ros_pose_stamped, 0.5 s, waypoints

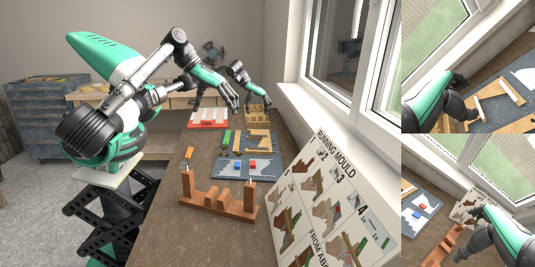R 474 -150 1178, 0 0 -100, 100 0 0, 96, tips 15 -12 123, 21 106 124, 4 106 125, -13 107 122, -28 104 102. L 606 264 1030, 0 0 -100, -100 0 0, 62, tips 15 -10 124, 21 -86 126, 4 -87 125, -12 -86 122, -27 -87 109. Base. Camera 583 -863 1413, -20 89 -40, 98 19 -6
right_pose: {position: {x: 0.4737, y: -0.1505, z: 1.1778}, orientation: {x: -0.707, y: -0.707, z: 0.000, w: 0.000}}
right_gripper: {position: 0.0960}
right_thumb: {thumb_x: 0.0149, thumb_y: -0.0120, thumb_z: 0.1231}
right_index: {index_x: 0.0211, index_y: 0.1056, index_z: 0.1242}
right_middle: {middle_x: 0.0039, middle_y: 0.1063, middle_z: 0.1253}
right_ring: {ring_x: -0.0125, ring_y: 0.1067, ring_z: 0.1216}
right_little: {little_x: -0.0281, little_y: 0.1043, little_z: 0.1022}
left_pose: {position: {x: 0.6061, y: 0.2642, z: 1.0297}, orientation: {x: -0.707, y: 0.708, z: -0.001, w: 0.000}}
left_gripper: {position: 0.0616}
left_thumb: {thumb_x: 0.0153, thumb_y: -0.0099, thumb_z: 0.1244}
left_index: {index_x: 0.0209, index_y: -0.0861, index_z: 0.1255}
left_middle: {middle_x: 0.0041, middle_y: -0.0869, middle_z: 0.1253}
left_ring: {ring_x: -0.0124, ring_y: -0.0856, ring_z: 0.1216}
left_little: {little_x: -0.0270, little_y: -0.0867, little_z: 0.1092}
base: {forward: 0.0000, left: 0.0000, turn_left: 0.000}

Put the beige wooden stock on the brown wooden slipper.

right_pose: {position: {x: 0.4738, y: -0.1507, z: 1.1779}, orientation: {x: -0.707, y: -0.707, z: 0.000, w: 0.000}}
left_pose: {position: {x: 0.6554, y: 0.2841, z: 0.9310}, orientation: {x: -0.707, y: 0.707, z: -0.003, w: 0.002}}
left_gripper: {position: 0.0606}
left_thumb: {thumb_x: 0.0153, thumb_y: -0.0089, thumb_z: 0.1244}
left_index: {index_x: 0.0209, index_y: -0.0838, index_z: 0.1255}
left_middle: {middle_x: 0.0041, middle_y: -0.0849, middle_z: 0.1253}
left_ring: {ring_x: -0.0124, ring_y: -0.0851, ring_z: 0.1216}
left_little: {little_x: -0.0271, little_y: -0.0866, little_z: 0.1089}
base: {forward: 0.0002, left: 0.0000, turn_left: 0.000}
